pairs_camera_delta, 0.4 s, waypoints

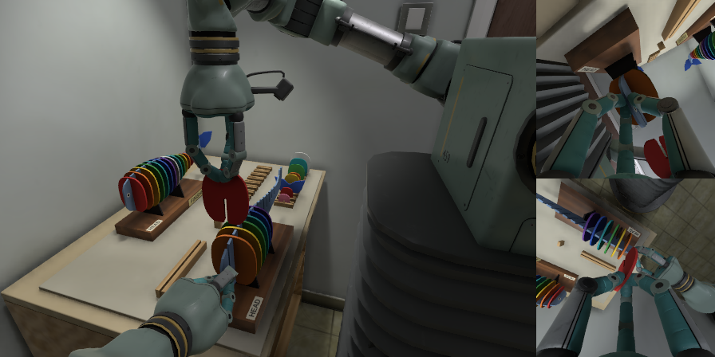R -67 -10 426, -1 90 44, -29 42 -86, 0, tips 0 -9 146, 5 4 146, -5 4 146. L -69 169 471, 28 -6 96, -95 -13 27, 0, tips 0 12 145, 5 -2 145, -5 -2 145. Base. Camera 472, 1 -90 -43

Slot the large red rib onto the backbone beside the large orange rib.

R: position x=-1 y=+108 z=+34 rotation rx=+0.7 ry=-0.2 rz=-0.7 grip=+24 thumb thumb_x=+0 thumb_y=+23 thumb_z=-14 index index_x=-25 index_y=-17 index_z=-22 middle middle_x=+25 middle_y=-16 middle_z=-22 | L: position x=+0 y=+0 z=+0 grip=+25 thumb thumb_x=+0 thumb_y=-22 thumb_z=-14 index index_x=-27 index_y=+15 index_z=-25 middle middle_x=+27 middle_y=+15 middle_z=-25 | base forward=+0 left=+0 turn_left=+0.0
